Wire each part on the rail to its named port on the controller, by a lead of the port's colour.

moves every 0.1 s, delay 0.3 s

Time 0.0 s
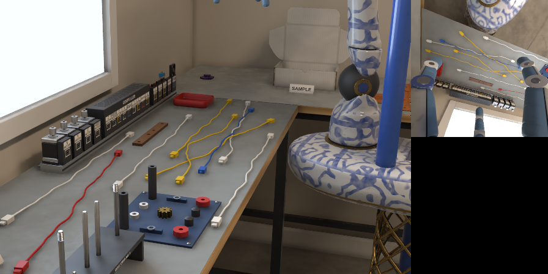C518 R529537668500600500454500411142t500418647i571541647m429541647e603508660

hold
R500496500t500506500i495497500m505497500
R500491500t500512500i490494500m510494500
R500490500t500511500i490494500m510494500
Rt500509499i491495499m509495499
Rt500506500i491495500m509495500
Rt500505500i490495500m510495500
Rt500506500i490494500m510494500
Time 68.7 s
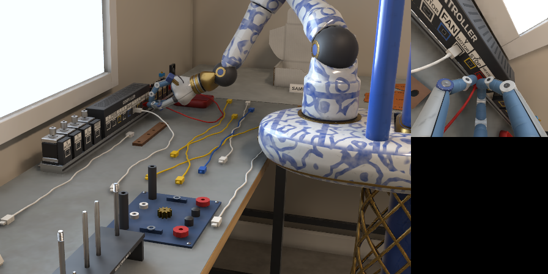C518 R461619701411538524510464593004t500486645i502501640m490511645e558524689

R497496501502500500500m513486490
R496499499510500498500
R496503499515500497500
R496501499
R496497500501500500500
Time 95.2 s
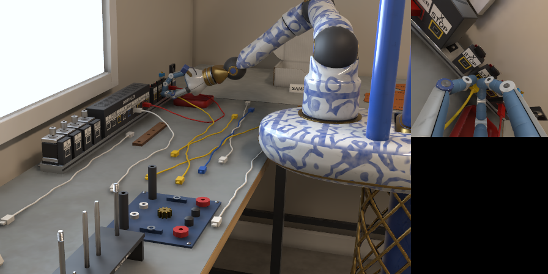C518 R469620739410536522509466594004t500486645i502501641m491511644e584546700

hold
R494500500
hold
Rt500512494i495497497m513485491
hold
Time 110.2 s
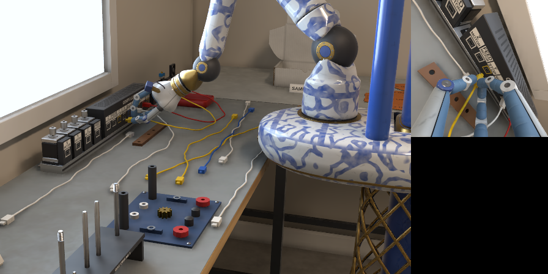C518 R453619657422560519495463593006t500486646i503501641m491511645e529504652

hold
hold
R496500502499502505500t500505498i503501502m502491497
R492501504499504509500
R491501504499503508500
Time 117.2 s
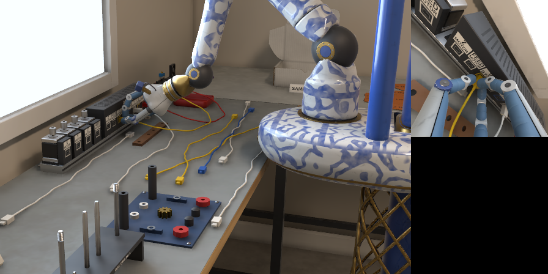C518 R446620659419554522505469595009t500484646i504502640m489512645e525509654

R509493498i504502501
R514489497t500499501i508504504m497499501
R518487499500503501500t500498501i509505504m497498501
R522487503500507501500i508505504m497498501
R526490508501512502500
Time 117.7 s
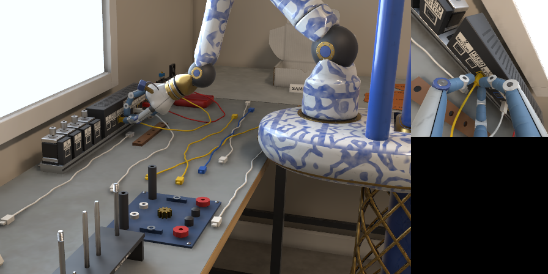C518 R449618658419554522505469595015t500481646i507504641m486513646e526508653

R529494513503516502500
R530496516504519502500i502501501m499500500
R530497518504520502500
R528497518503521502500
R525498519503521501500
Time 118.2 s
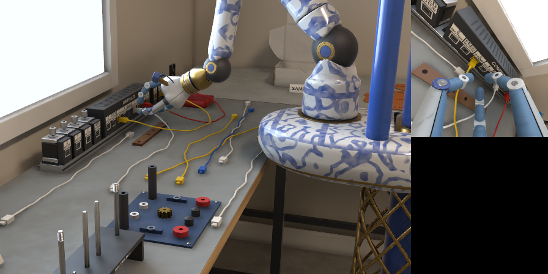C518 R462612662423551538523467592024t500479647i517510646m483510647e530502648

R524499518503521500500
R526500519502521499500
R529500518501521498500
R530500518501521498500
R532500518501521498500
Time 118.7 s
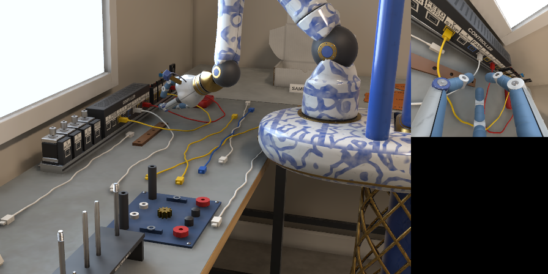C518 R476611671438547563551464578026t500479647i518510647m482511647e527502645

R534500518501521498500
R534501519500521498500
R535503520499521498500
R535507522498521497500
R536510524497521497500
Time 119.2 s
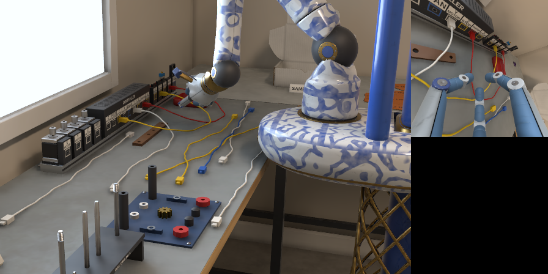C518 R495611681469547582576461552026t500479647i518510647m482511647e527502644

R536513524496520498500
R535514524496520498500
R530516522495519498500
R521517519495517499500
R513515513496513500500
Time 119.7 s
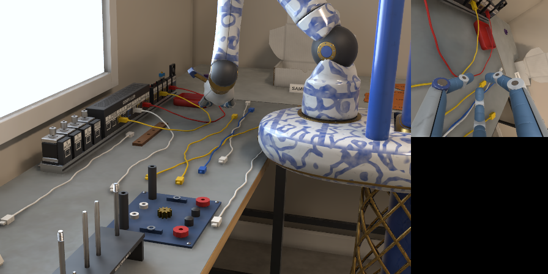C518 R512615691498552586588460526026t500479647i518510647m482511647e528503649

R505511507498509500500
R501505502
hold
R500500500500500500500
hold
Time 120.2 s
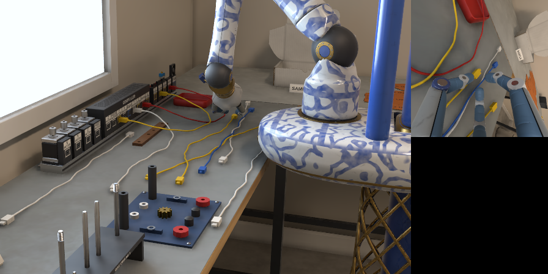C518 R523623699521557579591459505026t500479647i518510647m482511647e528508656

hold
hold
R501501504
R502503509500501500500
R504506514e503506511
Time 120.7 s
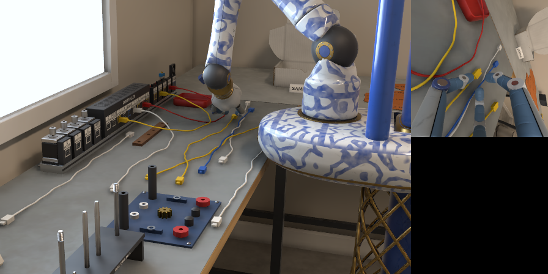C518 R523623700522557579591459504026t500479647i518510647m482511647e528508656

R504508516
R503510512
R502510506
R500508502500500500500
R500506501
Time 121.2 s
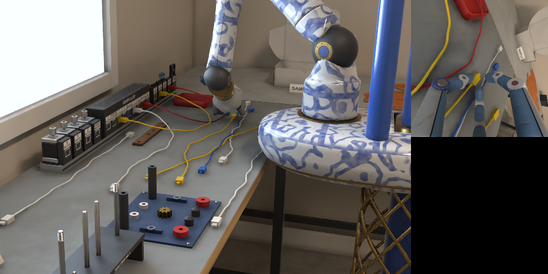C518 R525626705523557579591459503026t500479647i518510647m482511647e529510660

R501504501
Rt500498501
R501503501t500497501m497498501
hold
Rt500500501i498499500m500497501
R501504501t500499501m500497500
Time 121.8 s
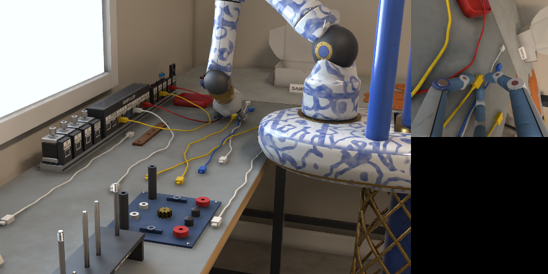C518 R525629706523557579591459503024t500481646i518510647m484512646e527513661

R501505501t500503499i494497497m504495497
Rt500506498i490494495m508492495
R501505501t500506498i489494495m508491495
Ri493496497
hold
R502500501t500504499m505491497
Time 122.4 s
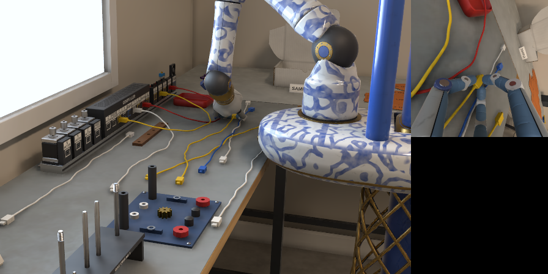C518 R525629706523557579591459503013t500486644i511506643m489511644e527514662

R502496500
R501488501i499499500m506491497
R500480500i500500501m504493498
R500477499t500502499i503502502m501495499
R500480500t500501500i505503503m500495500
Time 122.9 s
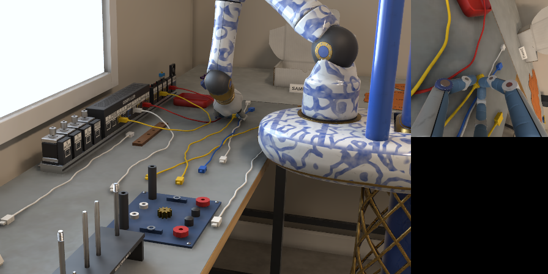C518 R525627706523557579591459503008t500485645i506503642m490511645e528512661

R500488500m500495499
R500495500i502501501m501496499
Rt500504498m503497498
hold
hold
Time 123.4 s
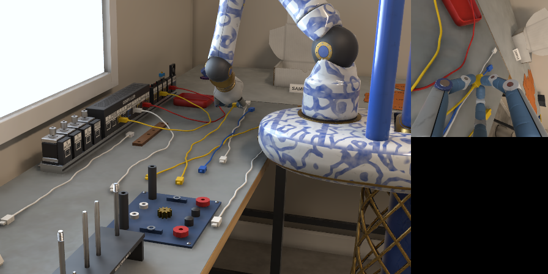C518 R525620706523557579591459503013t500483646i510506644m488509646e532505657

hold
R498499502500498500500t500505499i498499499m504495498
R495497505501495500500i497498499
R491493509502490500500t500505498m505495497
R488491512503485500500t500505498
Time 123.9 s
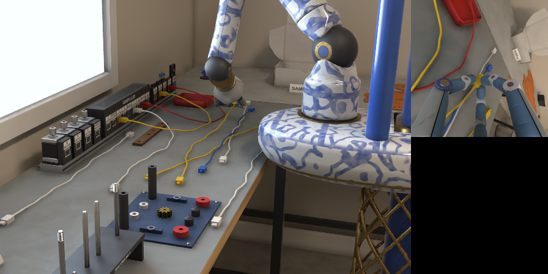C518 R525619706523557579591459503012t500484646i510506644m489510645e532505657

R487489514504482500500
R486489515504481500500t500505498i499499499m505493497
R485489515503481501500t500507497i497499498m507492496e514494506
R484489516503481501500t500508496i496498497m508492495
R485492516502481501500t500510495i495497497m509491494
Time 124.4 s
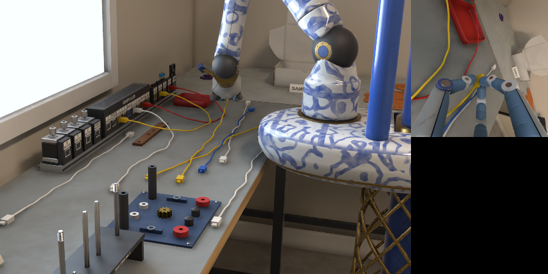C518 R518615713501553585587458525009t500485646i507504643m490511645e536502657

R484495516502481501500t500511494i495497497m510490493
R484497517501481501500t500512494i495497497m510488492
R484499517500480501500
R485500517499480501500i496498498
R485500517499480501500m510487492
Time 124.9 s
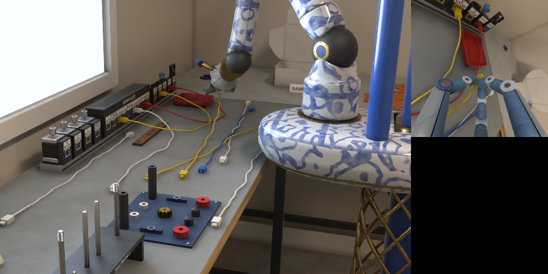C518 R510611721475550583577458548005t500486645i503502641m491511645e542500660

R484500518499480500500
R483500519499480500500
R481500520499480500500
R479500523498480500500
R474502526497481499500
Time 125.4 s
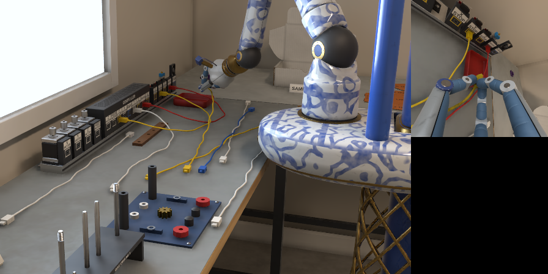C518 R500611730446551567553459574005t500486645i503501641m491511645e552502670

R471504529497481498500
R471506526497480497500i496499498m510486492
R476509521497481497500
R481511516498482497500
R486512511499484497500
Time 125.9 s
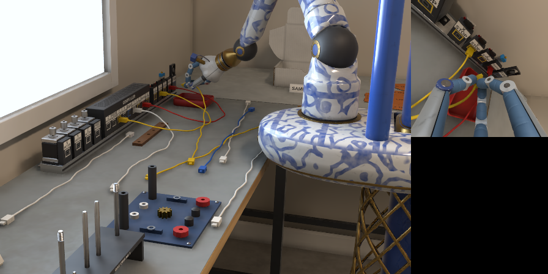C518 R488613741429554546527461588005t500486645i503501641m491511645e560508679

R491510507499488498500
R494507503499492499500t500510495i499501500m507487494
R496504501t500508496i501502501m504488495
hold
hold
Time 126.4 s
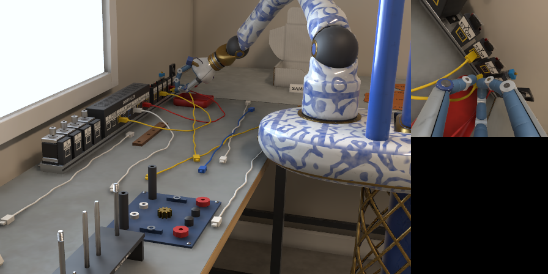C518 R480618747423559523500463593005t500486645i503501641m491511645e569523691

Rt500506497i502501501m503490497
Rt500505498i503501502m502491498
hold
Rm503492497
Rm504493497
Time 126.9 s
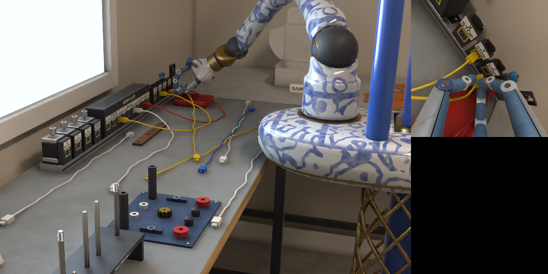C518 R479619747422559522498463593008t500485646i504503642m489510646e567524691

hold
hold
R497500501501500503500e507507505
R494500502501500505500e510512508
R493499503501500505500m505494497
R493499502
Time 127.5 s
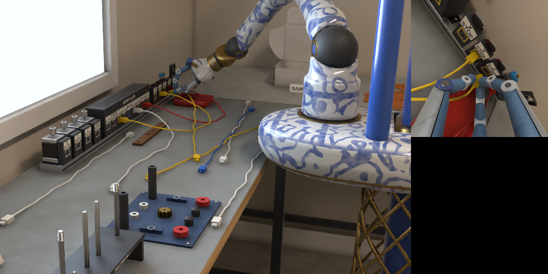C518 R479619747422559522498463593009t500484646i506504643m488509646e567524691

R494499500
R496499500
R498500502
R499501503
R498501502
